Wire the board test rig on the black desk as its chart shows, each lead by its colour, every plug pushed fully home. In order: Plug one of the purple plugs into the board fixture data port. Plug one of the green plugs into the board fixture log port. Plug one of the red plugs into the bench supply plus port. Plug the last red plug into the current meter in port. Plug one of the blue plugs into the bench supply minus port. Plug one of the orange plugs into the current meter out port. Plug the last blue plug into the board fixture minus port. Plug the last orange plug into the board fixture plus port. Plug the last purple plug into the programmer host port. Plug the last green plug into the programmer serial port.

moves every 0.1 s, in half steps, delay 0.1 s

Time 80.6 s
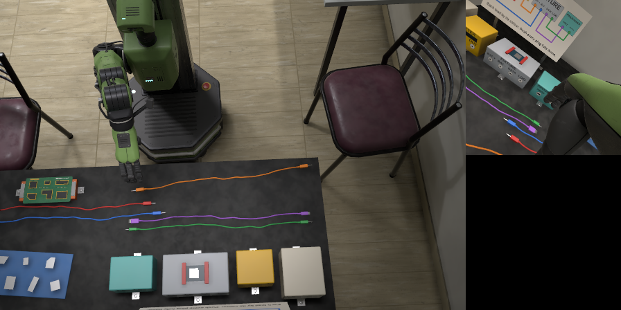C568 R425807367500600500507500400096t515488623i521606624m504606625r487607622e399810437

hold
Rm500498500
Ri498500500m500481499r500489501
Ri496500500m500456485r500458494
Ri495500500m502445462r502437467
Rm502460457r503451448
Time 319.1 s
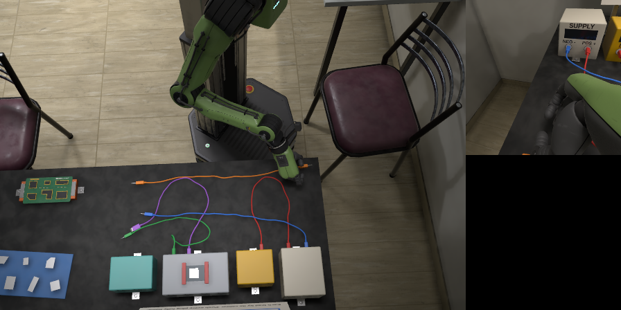C568 R550854374554583511499514401011t517528606i517566608m507543574r490540566e459809428

B500500414
B500500414
B500500414
B500500415
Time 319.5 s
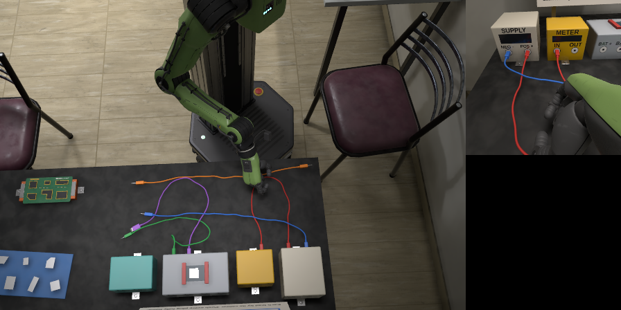C568 R521854366555583497474514404011t517528606i517566608m507543574r490540566e447809440

B500500416
B500500419
B500500423
B500500428
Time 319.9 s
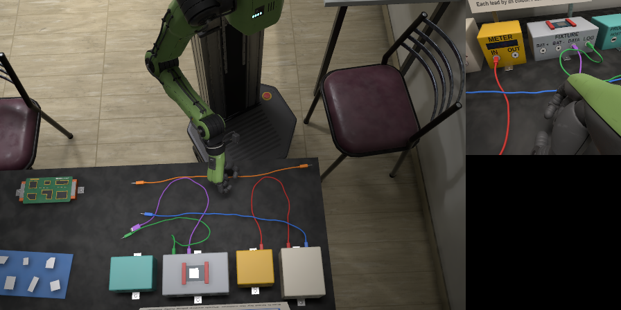C568 R492854365553583484452514413011t517528606i517566608m507543574r490540566e438809455

B500500434
B500500440
B500500446
B500500454
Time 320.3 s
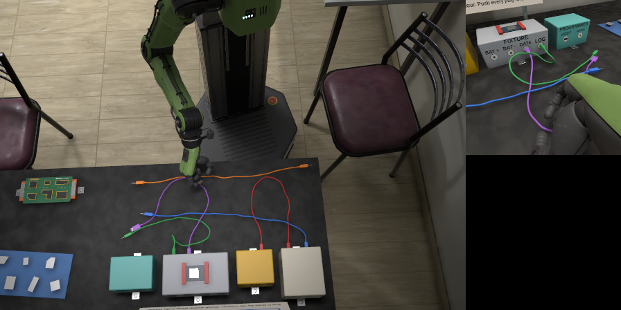C568 R470854370549583475437514424011t517528606i517566608m507543574r490540566e433809468

B500500462
B500500470
R502500499 B500500478
B500500487
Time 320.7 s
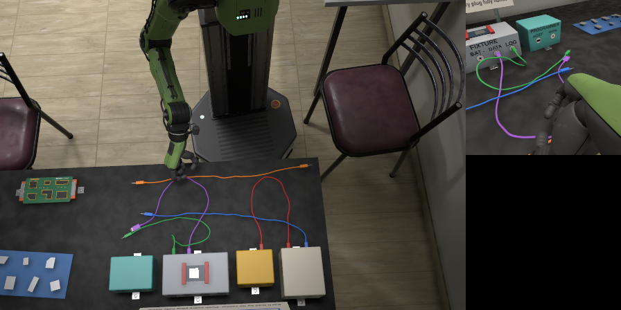C568 R458854374546583469429514431011t517528606i517566608m507543574r490540566e431809477

R503500498 B500500497
B498500508
B496500521
B493500535
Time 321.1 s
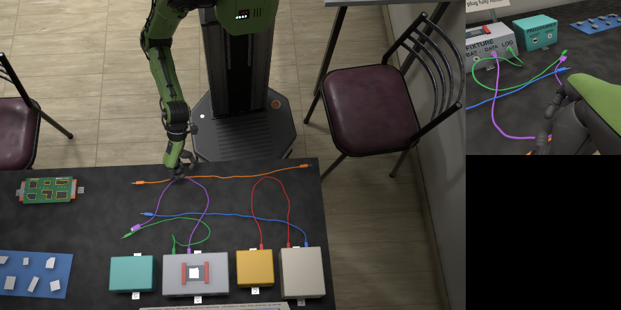C568 R458854374546583470429514431011t517528606i517566608m507543574r490540566e432809478

R501498502500500500500 B491500548
R503498500 B489499559
B488499567
R502500499 B486499573
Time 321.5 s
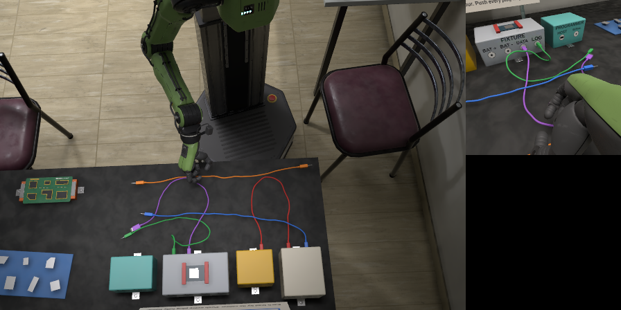C568 R474854372550583477440514421011t517528606i517566608m507543574r490540566e433809472

B485499577
B485499579
B485499579
B485499576
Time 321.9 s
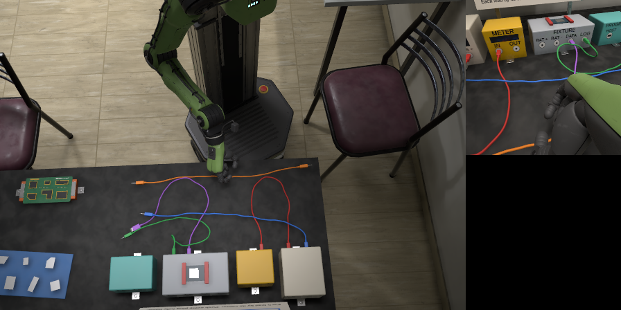C568 R498854375554583488459514410011t517528606i517566608m507543574r490540566e436809463

B486499572
B488499564
B490499554
B492499543
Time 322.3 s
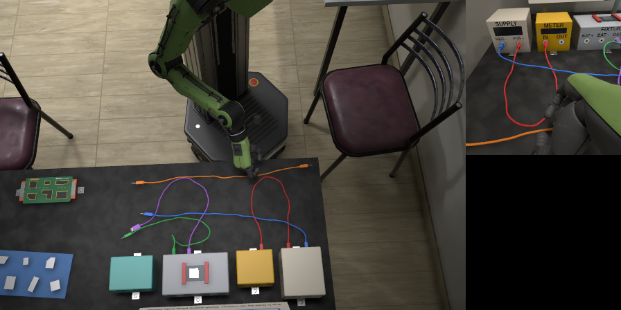C568 R519854381555583499478514403011t517528606i517566608m507543574r490540566e440809455

B494500530
B497500517
R497500500
hold
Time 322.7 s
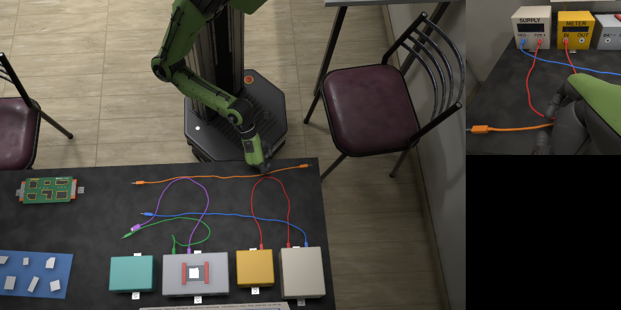C568 R527854385555583504485514402011t517528606i517566608m507543574r490540566e443809452

hold
hold
hold
R517500500498496501500
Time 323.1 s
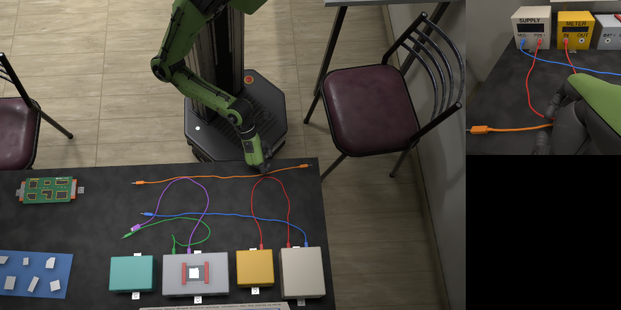C568 R526854385555583503485514402011t517528606i517566608m507543574r490540566e443809451

R536502496497492502500
R558502492492482503500
R573502491488476504500
R574506493484472505500
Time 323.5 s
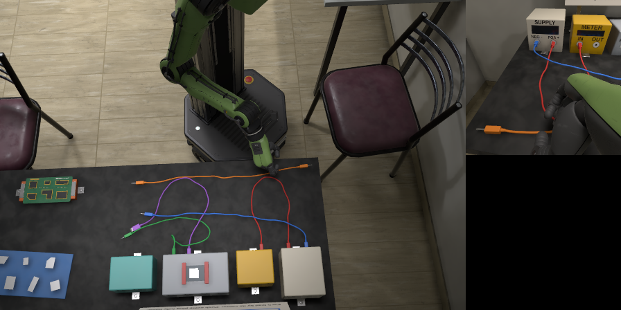C568 R535854384553585505494510401011t517528606i517566608m507543574r490540566e450812452

R564514493482472506500
R541522495485480503500
R520526497491488501500
R506518501
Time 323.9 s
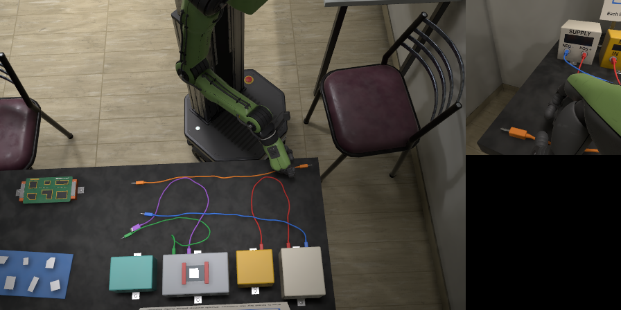C568 R546858382550587505511499401011t517528606i517566608m507543574r490540566e462815453

hold
hold
R500500500
hold
hold
hold
R499500498
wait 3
R514502502500498500500
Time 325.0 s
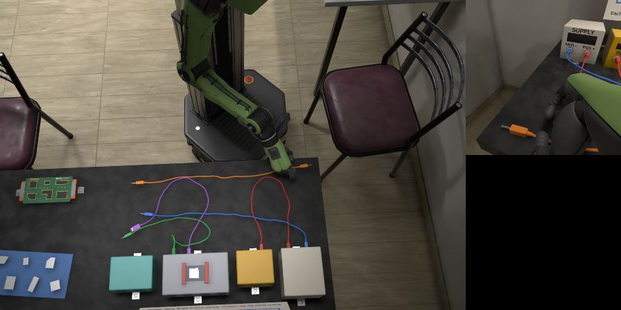C568 R546859382550587504512498401011t517528606i517566608m507543574r490540566e463816453

R528506504502498499500
R536516506503498498500
R534524505503498498500
R521528505
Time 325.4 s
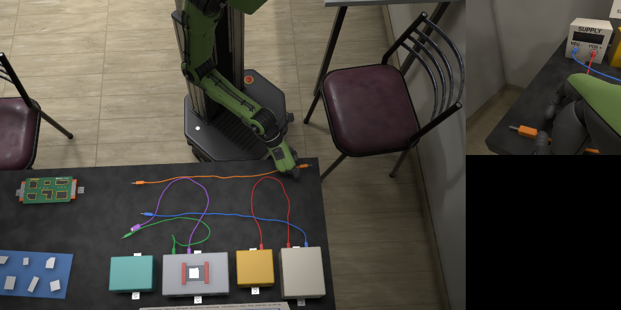C568 R552862383550586506513500401011t517528606i517566608m507543574r490540566e469817454

R510524503
R503520500
R500516500500500500500
R500510500
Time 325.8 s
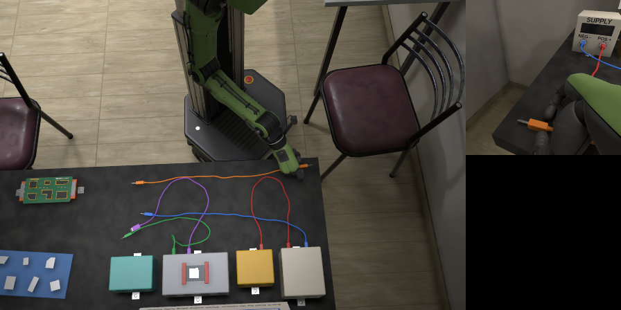C568 R554866383551586507514500401011t517528606i517566608m507543574r490540566e471817454

hold
hold
R500504500t500504501i501495501
hold
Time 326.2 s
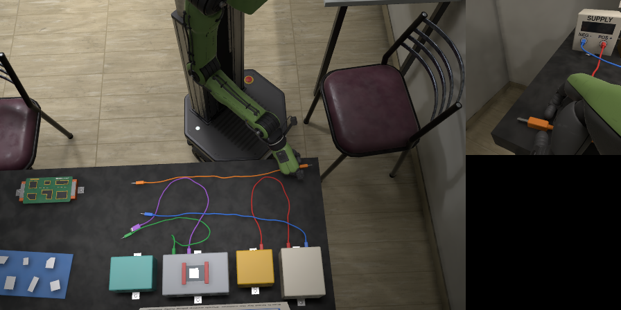C568 R554867383551586507514500401011t518529606i517566607m507543574r490540566e471817454

R500506500i501495500
Rt499502500i500495500
Rt499502500i500495500
Rt499502500i500495500
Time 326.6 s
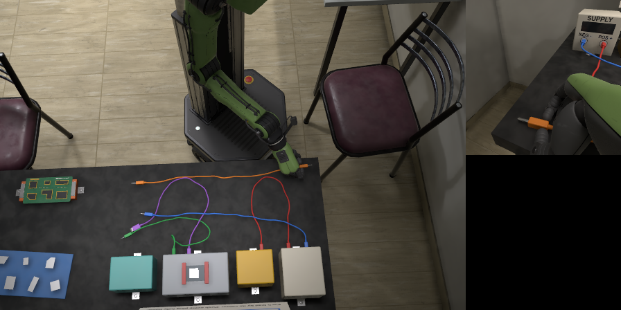C568 R554867383551586507514500401004t518532606i518559608m507543574r490540566e471817453

Rt500503500i501495500
Rt500502499i501497499
Rt501510495i502491494m500500497r500501498
R498504501t501517490i503485489r500500497
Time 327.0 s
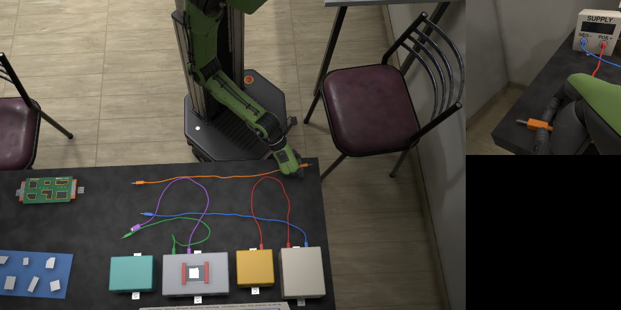C568 R554867383551586507514500401001t518533606i519556608m507543574r490540566e471817453

R498490501t501519489i503483488m500500497r500500497
R497472500t502520488i504481487m500500497r500500497
R492452493498502501500t502519489i504482488m500500497r500500497
R485442489498504501500t502514492i503486491m500500497r500500497
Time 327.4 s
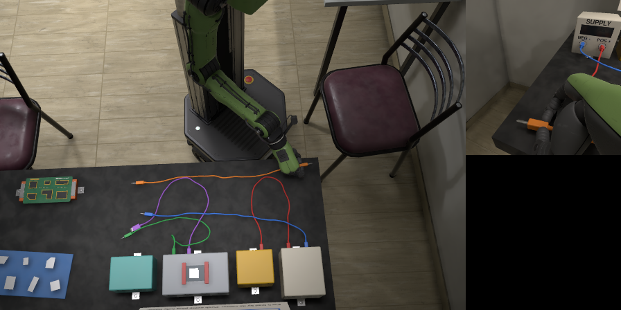C568 R554864383551586507514500401000t518534606i519556608m507544570r490541562e470817453

R475440479506514501500t501510495i502490494m500500497r500501497
R466446470514524499500m500500497r500501497
R462456461516532498500i502489493m500500497r500501497
R459468461516534498500i502490494m500500497
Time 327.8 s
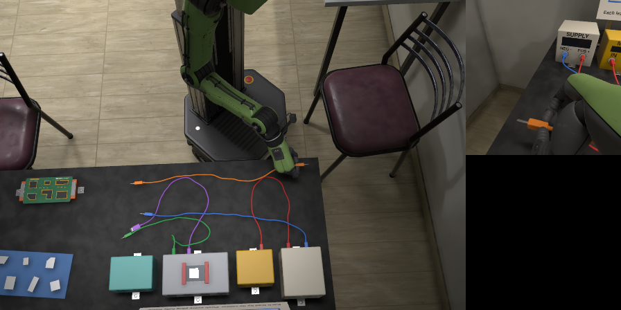C568 R548852378551586505501506400001t518534606i519556608m507544566r490541558e466816449

R456476460516536498500m500501498r500501498
R455482459513538498500m500501498
R455490456512538496500m500501499r500501499
R455494456510538497500
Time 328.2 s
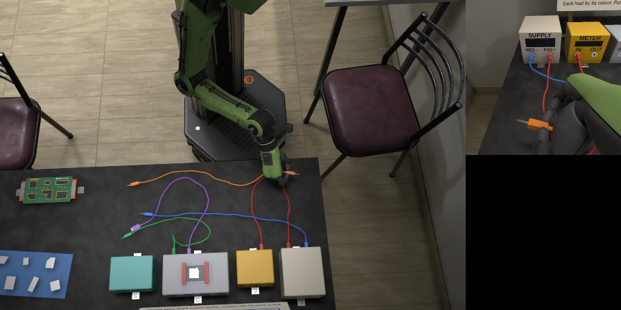C568 R539847370554584501476516404001t518534606i518556609m507545563r490542555e461814441

R455498456510538497500
R455500456509538499500
R455502456508538497500
R458504456508538497500
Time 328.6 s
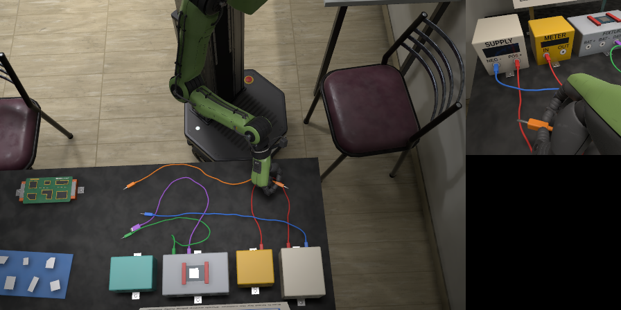C568 R530847360555583491451524416001t518534606i519556609m507545563r490543555e458811433

R458506456506538495500
R458508456505538496500
R458508456505538496500
R461510457504540495500
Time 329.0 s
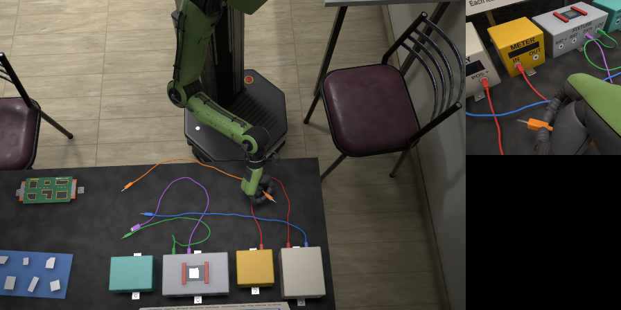C568 R520849350553582478429529436001t518534606i519556609m507545563r490543555e458808426

R463510456504540495500
R463512456504538495500
R464512454501538494500
R465514456502538493500
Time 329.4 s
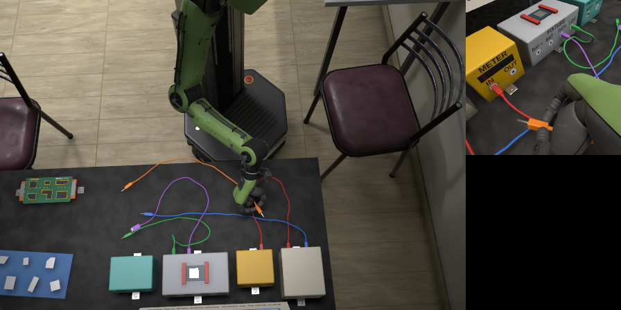C568 R514851341549581467416533456001t518534606i519556609m507545563r490543555e459807422

R470514455502538493500
R473516456502538493500
R474518454501540492500
R477518455501536492500
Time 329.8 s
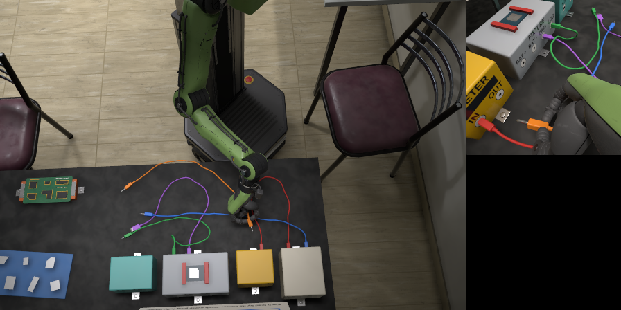C568 R507855331543579455410538481001t518534606i519556609m507545563r490543555e463805416

R483514460501526494500i502489493
R491512467500514497500t502513493i503487491
R496506481t502515492i502486490
R498500494500502500500t501510495i500489493
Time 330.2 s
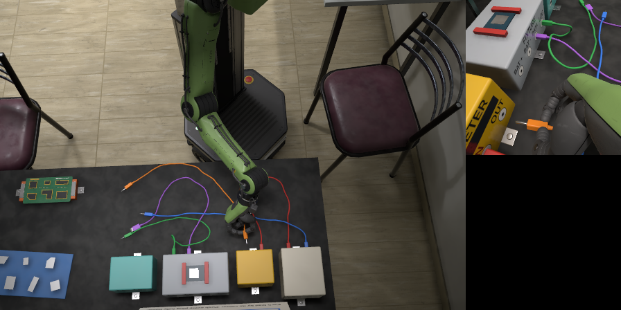C568 R504858323538577449409542496001t518534606i520555608m507545563r490543555e470802410

Ri502490494
hold
R500500500t502510495i496491493
hold
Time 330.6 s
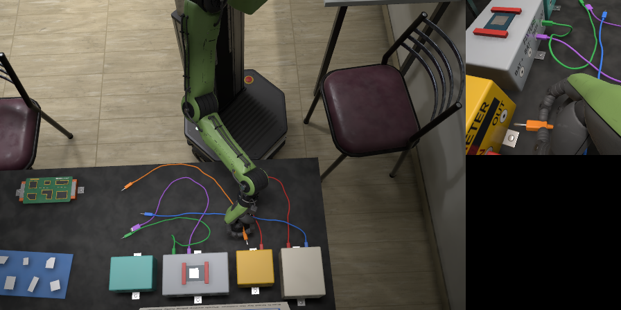C568 R504858323537577449409542497001t517534606i522555608m507545563r490543555e470802410

R500500500
hold
hold
hold
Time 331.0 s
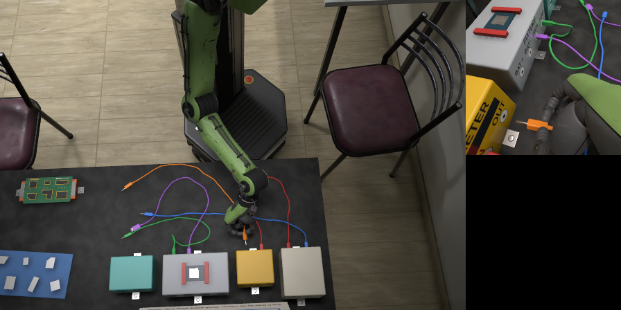C568 R504858323538577449409542497001t518534606i520555608m507545563r490543555e470802410

hold
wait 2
R500504497502506499500
R501510494506514498500
R503510490509518499500
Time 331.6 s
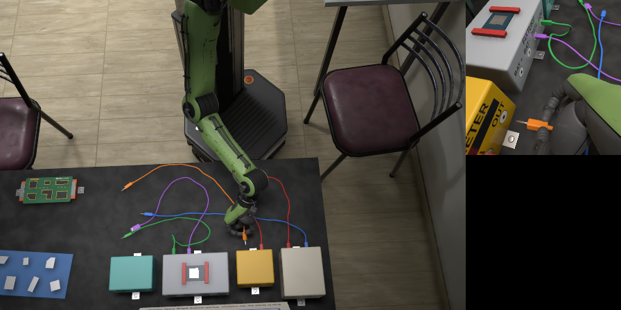C568 R504858322537578449409542500001t518534606i520555608m507545563r490543555e471802410

R502506486509520499500
R500500483506514498500
R500498483
R497500490
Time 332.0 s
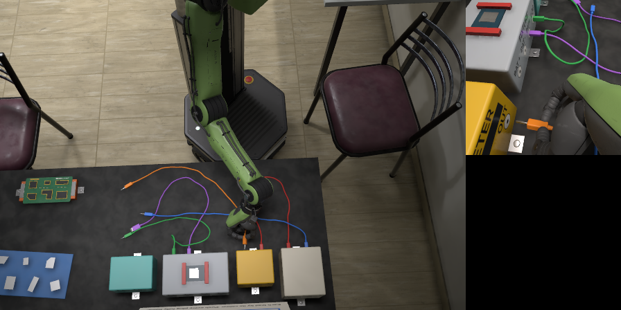C568 R504860319532580449411543512001t518534606i520555608m507545563r490543555e478798404

hold
hold
R500498500t503509496
hold
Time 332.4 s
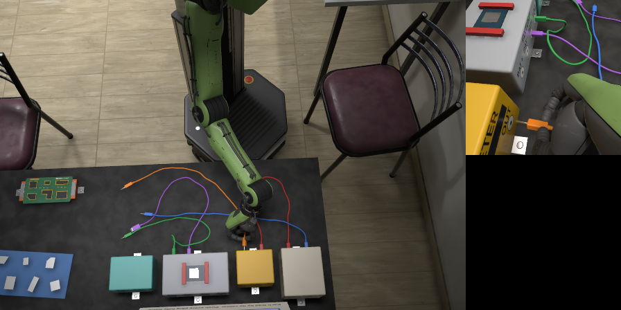C568 R504860319532580449411543512001t518534606i520555608m507545563r490543555e478798404

hold
hold
hold
hold
R500500500500492503500
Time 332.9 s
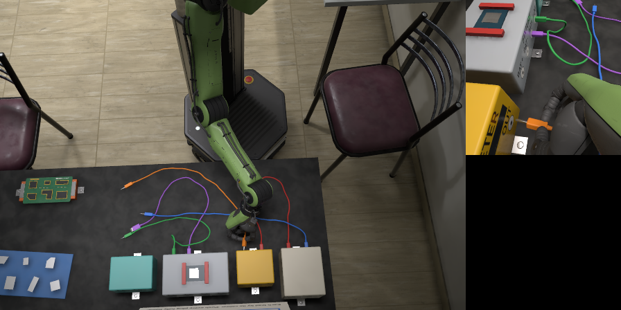C568 R504860318532580449411543512001t519534606i520555608m507545563r490543555e478798404

R500500500501486504500
R500500500501484504500
R500500500501486504500
hold
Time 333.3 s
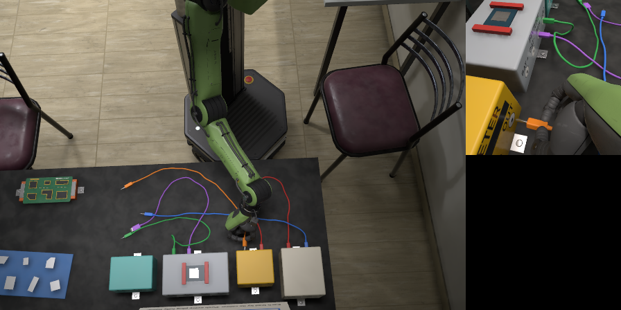C568 R504860318534581452409541504001t519534606i520555608m507545563r490543555e477798404

hold
hold
R501500494497498500500
R500500490497496500500
R501500487
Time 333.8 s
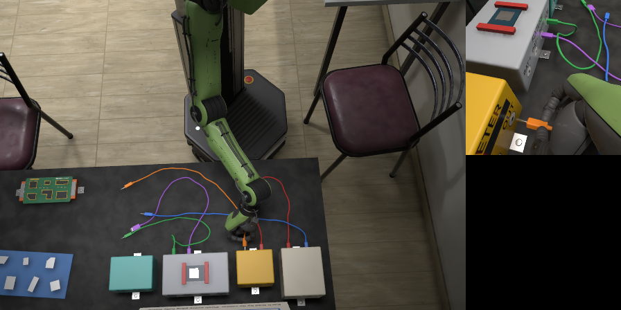C568 R504860318535581453408540501001t520534606i520555608m507545563r490543555e477798405

R502500489
R501498494500500500500
R500500500
R500500500
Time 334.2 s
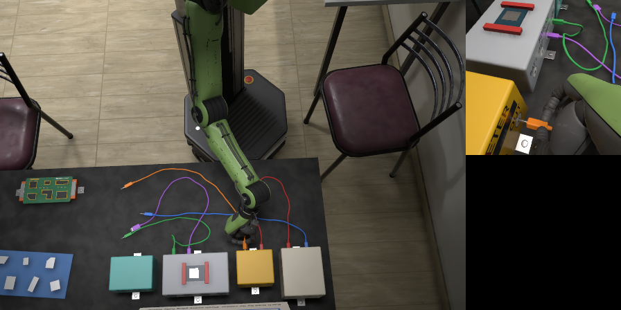C568 R504860316536581453409540500001t519534606i520555608m507545563r490543555e478797403

hold
hold
R499500496
R501500492
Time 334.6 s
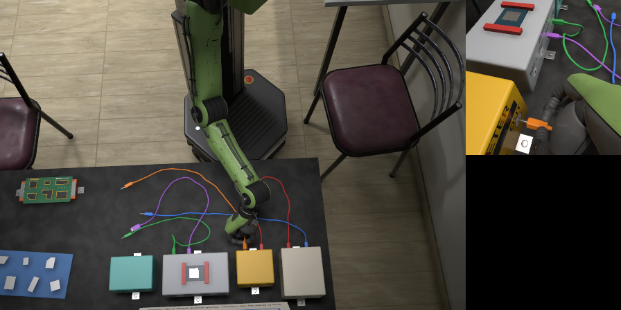C568 R504860316536581453409540500001t520534606i520555608m507545563r490543555e478797403

R502498489t502511495
R501498487t502513494i501488493
R501498487500500500500t502515492i501486491
R502500489t503517491i502485490
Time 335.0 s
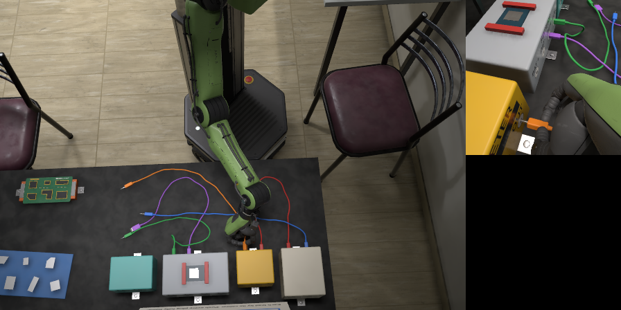C568 R504860315536581453409541500001t519534606i520555608m507545563r490543555e479796402

R502500493t504519489i504483488
R503498490499500498500t504521487i504481486
R505498489
R503498488
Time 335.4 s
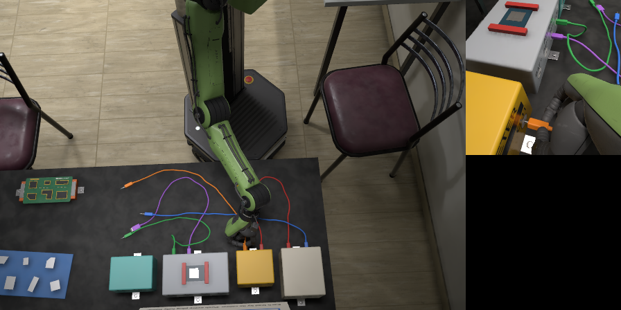C568 R505860314536581453409541500001t519534606i519556608m507545563r490543555e480796402

R505496486
R504496485
R504498482
R504498482
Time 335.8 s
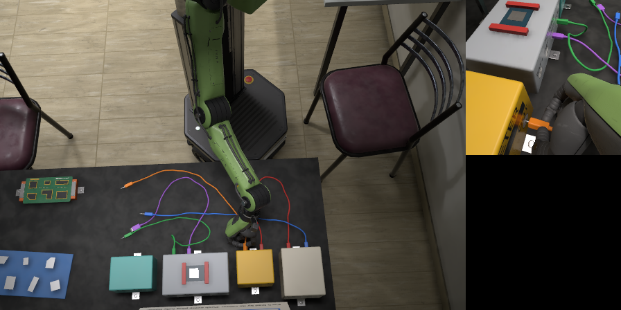C568 R505860314536581453409541500001t519534606i519556608m507545563r490543555e480795401

R503496483499500498500
R504496482
R503496480
R503496480
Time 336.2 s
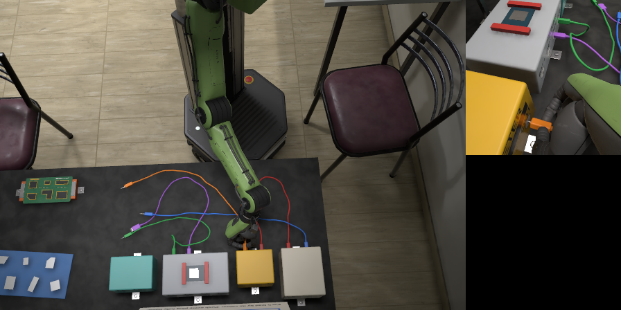C568 R505860313537580453409542500001t518535606i519556608m507545563r490543555e481794400

hold
hold
hold
R503496490
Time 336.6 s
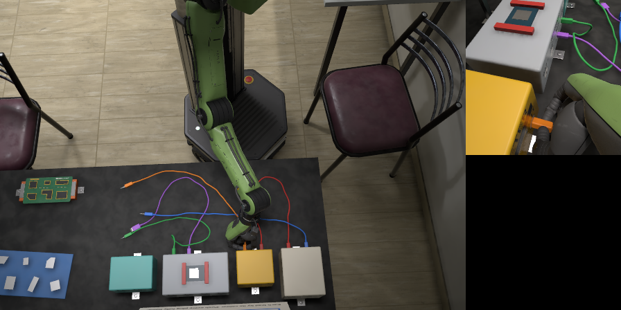C568 R505860311537580453409542500000t518535606i519556608m507545563r490543555e482794399

R503496488
Rt504520489
R502496486
hold
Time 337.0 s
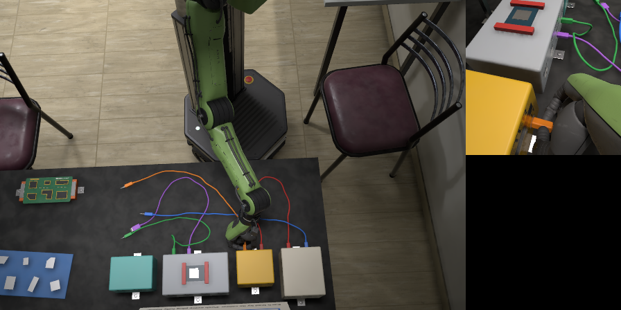C568 R505860311537580453409542500000t518535606i519556608m507545563r490543555e482793399

hold
R502498493500500500500t503515492i503485490
R502500499t501505498i501494497
R500500500t500499500i500501500
